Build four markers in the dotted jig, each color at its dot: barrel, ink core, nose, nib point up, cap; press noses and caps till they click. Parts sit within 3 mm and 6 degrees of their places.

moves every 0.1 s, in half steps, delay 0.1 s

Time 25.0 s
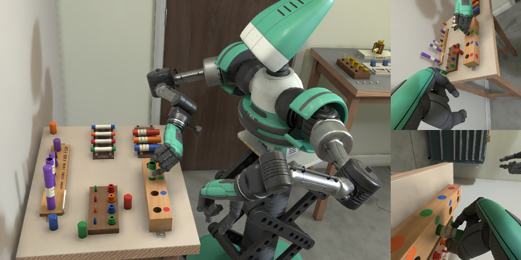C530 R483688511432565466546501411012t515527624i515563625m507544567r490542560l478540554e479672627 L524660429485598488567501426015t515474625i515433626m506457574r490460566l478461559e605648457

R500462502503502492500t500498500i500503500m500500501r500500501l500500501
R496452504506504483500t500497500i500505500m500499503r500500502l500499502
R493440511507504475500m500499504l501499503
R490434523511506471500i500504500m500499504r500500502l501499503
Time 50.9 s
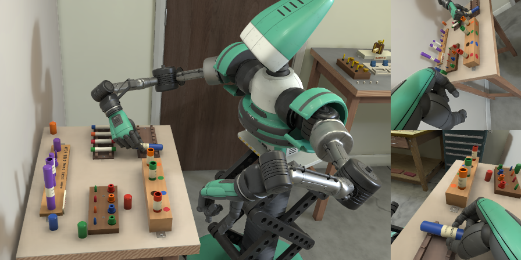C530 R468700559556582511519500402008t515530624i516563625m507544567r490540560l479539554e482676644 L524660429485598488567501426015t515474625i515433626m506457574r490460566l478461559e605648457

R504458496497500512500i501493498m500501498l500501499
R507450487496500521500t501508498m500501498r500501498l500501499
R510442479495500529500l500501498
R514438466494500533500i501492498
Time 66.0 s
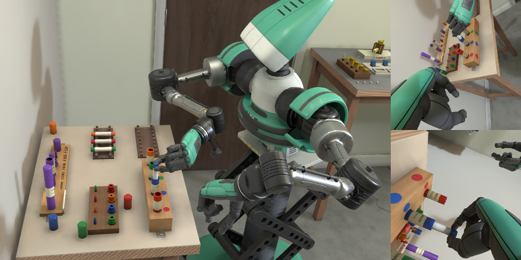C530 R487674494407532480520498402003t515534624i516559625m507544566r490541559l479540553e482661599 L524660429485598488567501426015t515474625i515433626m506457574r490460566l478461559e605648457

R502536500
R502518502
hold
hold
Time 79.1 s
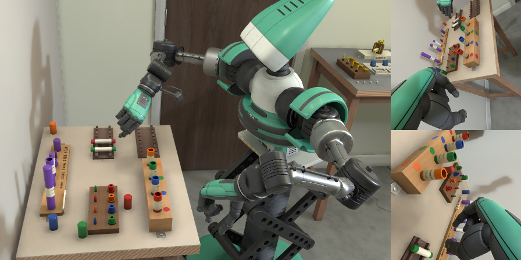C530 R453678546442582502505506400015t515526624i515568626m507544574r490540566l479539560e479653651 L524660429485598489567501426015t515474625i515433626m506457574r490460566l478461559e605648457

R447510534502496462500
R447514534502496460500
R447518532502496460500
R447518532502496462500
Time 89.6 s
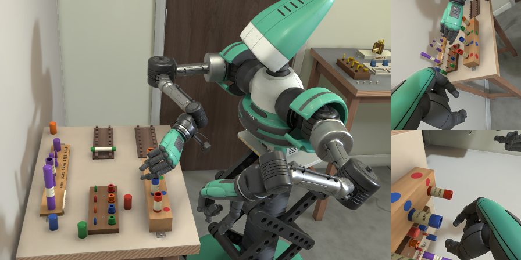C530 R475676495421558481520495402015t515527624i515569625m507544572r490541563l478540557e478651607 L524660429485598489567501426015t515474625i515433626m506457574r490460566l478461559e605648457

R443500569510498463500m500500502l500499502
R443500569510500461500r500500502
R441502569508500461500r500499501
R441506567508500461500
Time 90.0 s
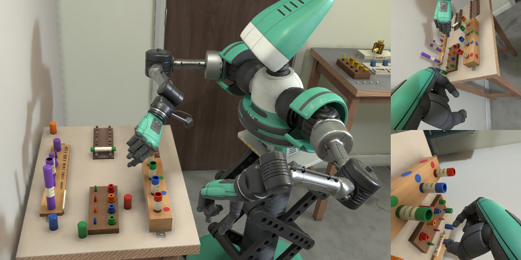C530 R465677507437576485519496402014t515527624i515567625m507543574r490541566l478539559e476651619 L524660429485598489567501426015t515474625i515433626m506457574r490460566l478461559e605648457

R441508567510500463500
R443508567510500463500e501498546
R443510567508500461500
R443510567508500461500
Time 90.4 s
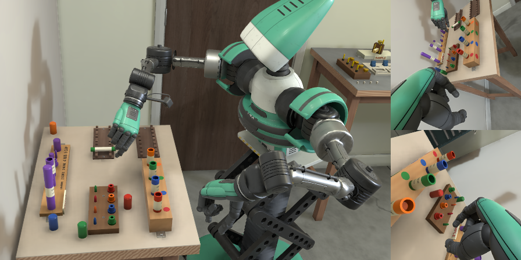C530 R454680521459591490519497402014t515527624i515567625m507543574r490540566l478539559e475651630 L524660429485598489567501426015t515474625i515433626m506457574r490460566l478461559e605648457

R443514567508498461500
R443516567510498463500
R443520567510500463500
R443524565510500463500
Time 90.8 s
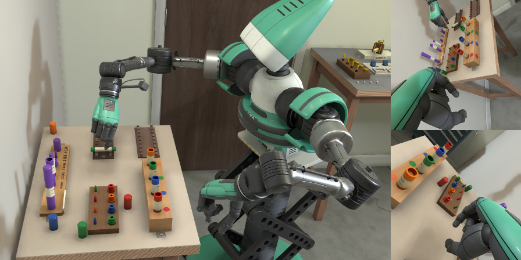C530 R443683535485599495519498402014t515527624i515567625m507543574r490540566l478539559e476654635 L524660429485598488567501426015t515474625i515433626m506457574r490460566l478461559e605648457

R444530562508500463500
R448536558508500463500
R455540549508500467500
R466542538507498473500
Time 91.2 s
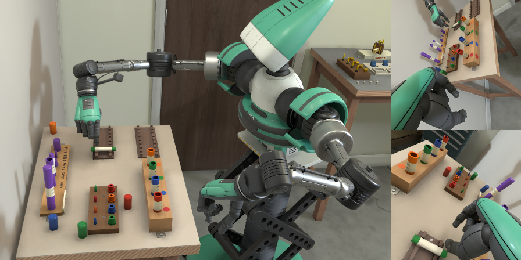C530 R433689548511599501518499402014t515527624i515567625m507543574r490540566l478539559e475656631 L524660429485598488567501426015t515474625i515433626m506457574r490460566l478461559e605648457

R478538522506500479500
R489530511504500485500
R496516504503500492500
R498506502
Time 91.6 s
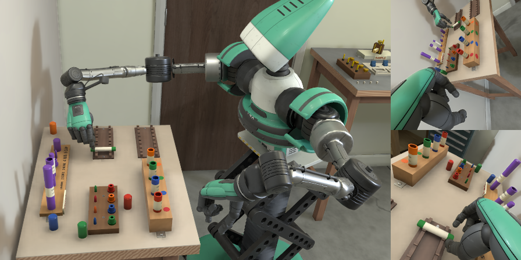C530 R429697552525597505519500402014t515527624i515567625m507543574r490540566l478539559e476657623 L524660429485598488567501426015t515474625i515433626m506457574r490460566l478461559e605648457

hold
hold
R500512500
R500524500500500502500t500502500i500498500
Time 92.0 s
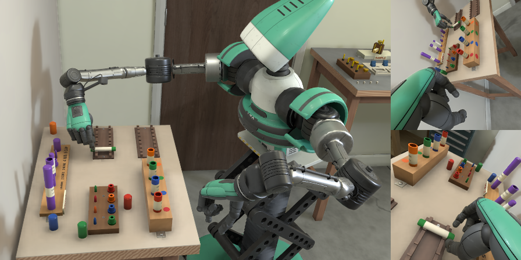C530 R429697552526597505519500402014t515527624i515567625m507543574r490540566l478539559e476658621 L524660429485598488567501426015t515474625i515433626m506457574r490460566l478461559e605648457

R500528500e501506506
R500520500t500506499i501494499m500500498r500500499l501500499
Rt500499500i500499500m499500500r499500500l501500500
R500502500t500503499i500497499
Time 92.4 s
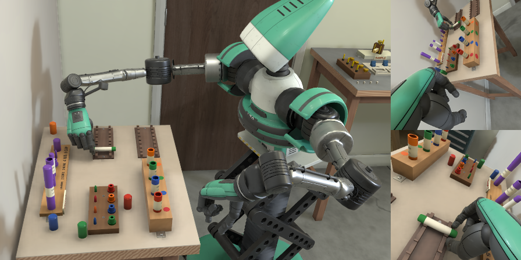C530 R429702552525597505519500402009t516530624i516564625m507544573r490540565l479539559e476659622 L524660429485598488567501426015t515474625i515433626m506457574r490460566l478461559e605649457

Rt499499501i499501501m500500501r500500501l500500501
Rt500502501i500497501
Rt500502501
Rt500505500i501494500
Rt500505500i501493500
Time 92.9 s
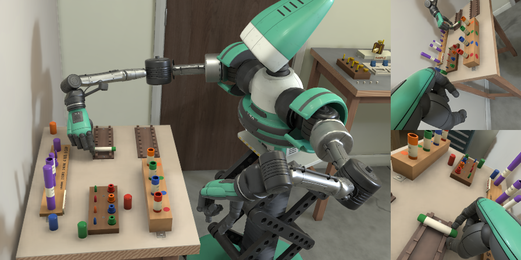C530 R429702552525597505519500402007t515531625i515562626m506543574r490540566l479539560e476659621 L524660429485598488567501426015t515474625i515433626m506457574r490460566l478461559e605648457

Rt500505500i501493500
Rt500502499i500495498
Rt500507497i501492496m500500499r500500498l500500499
Rt501509497i502491496m500500497r500500497l501500497
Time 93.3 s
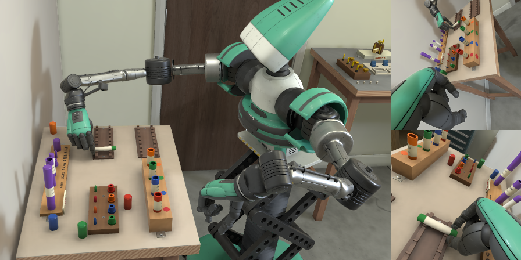C530 R429702552525597505519500402003t515533625i516559626m506543574r490540566l479539560e476659621 L524660429485598488567501426015t515474625i515433626m506457574r490460566l478461559e605648457

R502498502t501506498i501495498
R502494502m500500497r500500497l501500497
R500484500t500505499m500500497r500500497
R500474500m500500497l500501498
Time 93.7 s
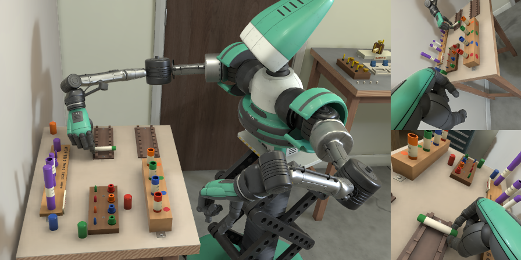C530 R429701552525597505519500402003t515534624i516558625m507544571r490540563l479539556e476658622 L524660429485598488567501426015t515474625i515433626m506457574r490460566l478461559e605648457

R502466500498500504500
R504462500497500512500m500500498r500501499l500501499
R510454497496500521500
R515448494495500527500
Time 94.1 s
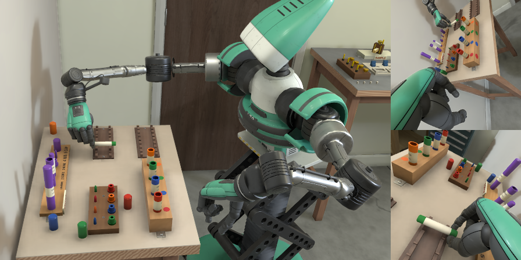C530 R429696552521598504519500402003t515533624i516558625m507544568r490540561l479540555e475657624 L524660429485598489567501426015t515474625i515433626m506457574r490460566l478461559e605648457

R525442487494500533500r499501499
R534440480492500535500
R542442475492500537500e506478552
R545446473492500537500
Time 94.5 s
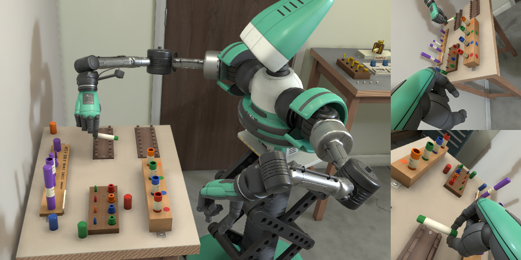C530 R434683548496600499519500402003t515533624i516558625m507544567r490541560l479540554e476653638 L524660429485598489567501426015t515474625i515433626m506457574r490460566l478461559e605648457

R549452468492498537500
R553456466492498537500
R554462464494500537500
R554464464492500537500
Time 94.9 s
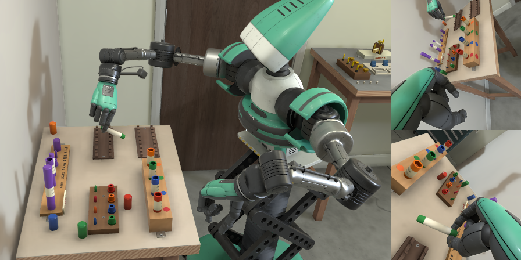C530 R441675543473596494520500402003t515533624i516558625m507544567r490541560l479540554e477650643 L524660429485598489567501426015t515474625i515433626m506457574r490460566l478461559e605649457

R556468464492500537500
R558472463492498537500
R558474459492498537500e498480486
R558478459494500539500t501506498i500496499
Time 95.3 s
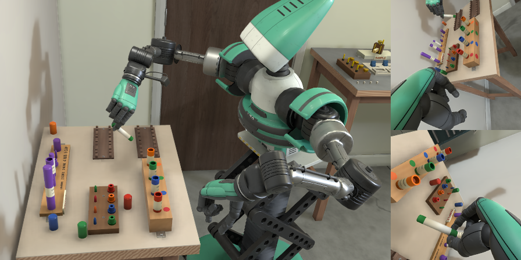C530 R452667535449585489520499402003t515533624i516558625m507544567r490541560l479540554e477648644 L524660429485598488567501426015t515474625i515433626m506457574r490460566l478461559e604648457

R560480459494500539500
R560484459492500537500
R558484457492500539500
R558488457492500539500
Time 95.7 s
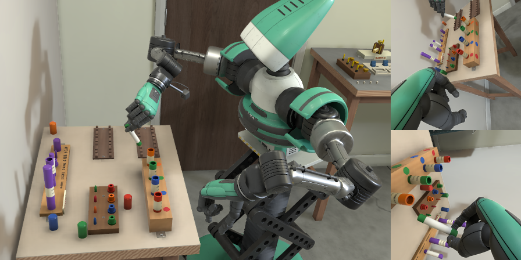C530 R463663527428568485520500402002t515534624i516559626m507544567r490541560l479540554e476645638 L524660429485598488567501426015t515474625i515433626m506457574r490460566l478461559e605648457

R560492457494498539500
R560494457494498539500
R556498460494500535500e501494434
R548502465493500531500e503492439
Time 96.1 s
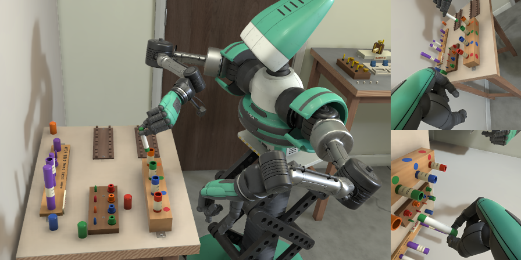C530 R474660518413545482521500402002t515534624i516559626m507544567r490541560l479540554e475644626 L524660429485598488567501426015t515474625i515433626m506457574r490460566l478461559e605648457

R537506472495500527500e504498449
R526510481496500521500
R515510490497500512500
R506508497
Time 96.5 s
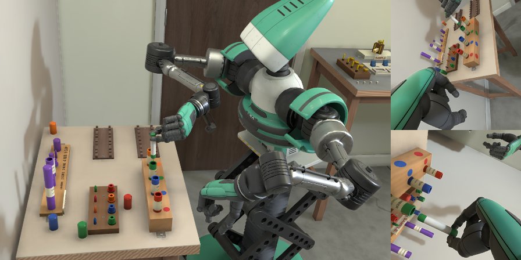C530 R483661512406526480520500402002t515534624i516559626m507544567r490541560l479540554e476644615 L524660429485598488567501426015t515474625i515433626m506457574r490460566l478461559e605648457

R502504500
hold
hold
hold
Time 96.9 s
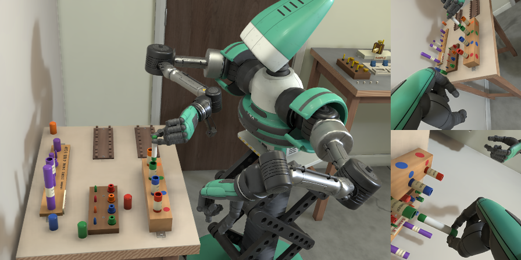C530 R483661511405525480521500402002t515534624i516559626m507544567r490541560l479540554e476645614 L524660429485598488567501426015t515474625i515433626m506457574r490460566l478461559e605648457

R498500500
R496502500
R498508500
R500512500
R500514500
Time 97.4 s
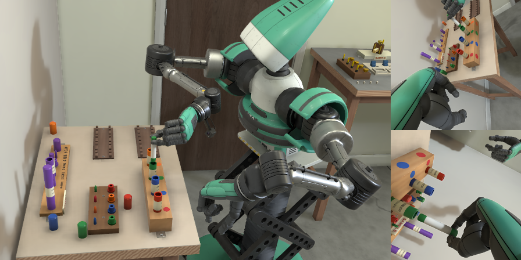C530 R483663511405525480521500402002t515534624i516559626m507544567r490541560l479540554e476646614 L524660429485598488567501426015t515474625i515433626m506457574r490460566l478461559e605648457

R500512500
R500510502
R502510502
hold
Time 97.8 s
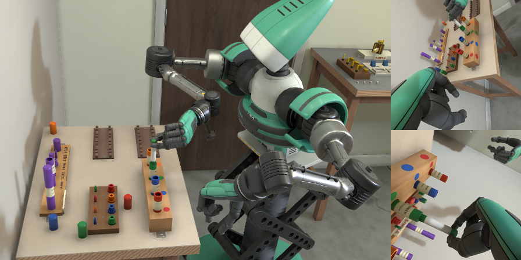C530 R483665511405525480521500402002t515534624i516559626m507544567r490541560l479540554e476647614 L524660429485598488567501426015t515474625i515433626m506457574r490460566l478461559e605648457

R500502500
hold
hold
R500516500
R500536502498500502500
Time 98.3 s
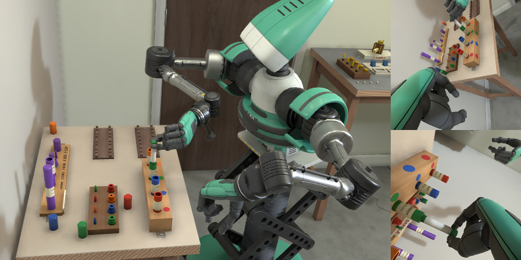C530 R483666511405525480521500402002t515534624i516559626m507544567r490541560l479540554e476647614 L524660429485598488567501426015t515474625i515433626m506457574r490460566l478461559e605648457

R500558502
R500566502e500528498
R500556500
R502536500
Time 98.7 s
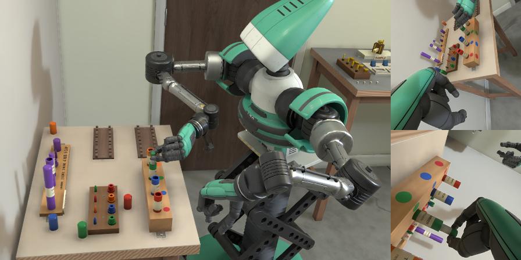C530 R483677512405524480521500402002t515534624i516559626m507544567r490541560l479540554e476652614 L524660429485598488567501426015t515474625i515433626m506457574r490460566l478461559e605648457

R502516500
hold
hold
Rt501503499 L484494516
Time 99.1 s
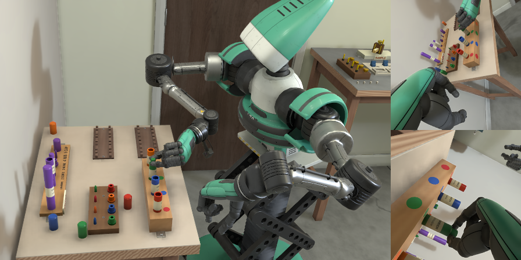C530 R483681511405524480521499402002t515534624i516559626m507544567r490541560l479540554e476655614 L524660429485598488567501426015t515474625i515433626m506457574r490460566l478461559e604649457

R500498500t500501500i500498500 L467490532
R498496500t500499500i500501500 L449492550
R498494502t500499500i500502500 L436498561
R500488502t500498500i500502500 L427506568e466498502
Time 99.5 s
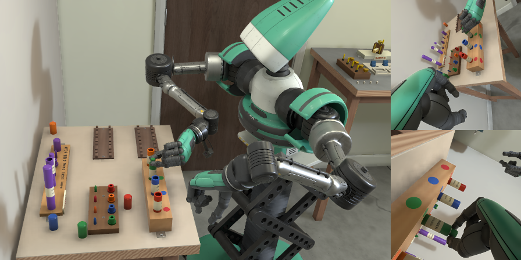C530 R483680511405524480521500402005t515533624i516560626m507544567r490541560l479540554e476654614 L514659438486598488567501426015t515474625i515433626m506457574r490460566l478461559e600649457

R500482502500500498500t500501500i500499500 L423510573502500502500
R498474504499500490500t500498500i499502500 L424512575
R495468509500502482500t500492500i499509500m500500502r500500502l500500502 L424518575
R486462518503502474500t500490500i500512499m500501503r500499504l500499504 L422520575
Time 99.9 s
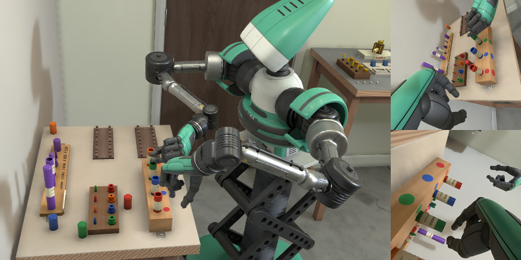C530 R483677512406528480520498402006t515532624i515561626m507544567r490541560l479540554e476653615 L501661450485598489567502426015t515474625i515433626m506457574r490460566l478461559e594649458

R479460528502502468500t500492500m500501504r500499505 L422522575500500502500
R472460539502504464500i500504500m500500502 L424524575
R471462545502504462500m500499504r500500502l501500501 L423528573502500502500e447504516
R467466550504504459500t500499500l501500501e501478568 L425532571
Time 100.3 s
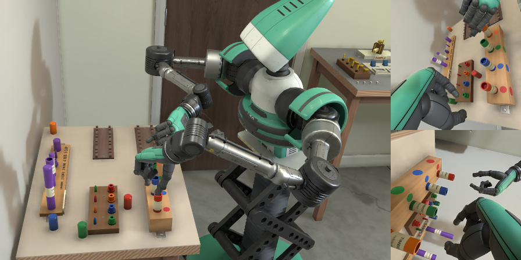C530 R478669519416552483517496402021t515522624i515572626m507544572r490540565l478539558e475649626 L482667467485598490567503426015t515474625i515433626m506457574r490460566l478461559e579651461

R465472552504504459500r500500501e505480568 L425536571
R463474552504504459500l500500501 L427540570
R463478552504504459500 L431548568500500502500
R461478553504504459500 L434558562500500504500
